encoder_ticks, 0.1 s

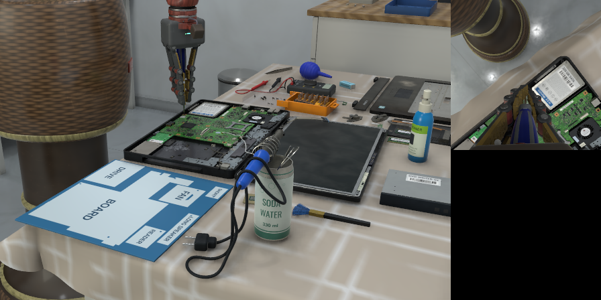R joints 27 29 27 124 -75 0 -71, 348 -163 63, -1 0 -100, 88 47 -1, 11. Torso joints 258. Base. Camera 416 -1443 457, 2 92 -39, 100 -2 1
2359,2375,2360,3460,1194,2048,1245,11,258,0,0,2048

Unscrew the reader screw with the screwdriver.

2373,2434,2215,3547,1259,2046,1308,1,258,0,0,2048
